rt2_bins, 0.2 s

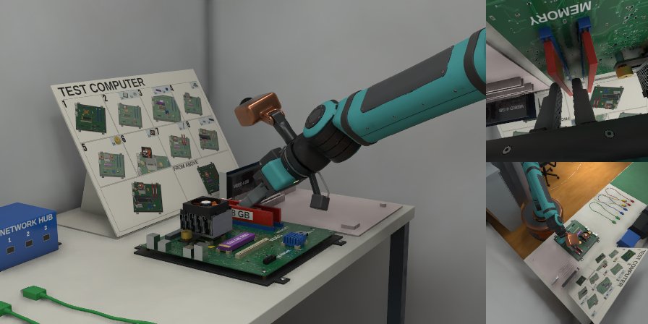R 794 160 45, 65 37 -66, -50 87 0, 15. Camera -272 720 388, 87 -44 -22, -46 -89 -1

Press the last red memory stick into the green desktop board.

0 127 128 128 128 128 128 209
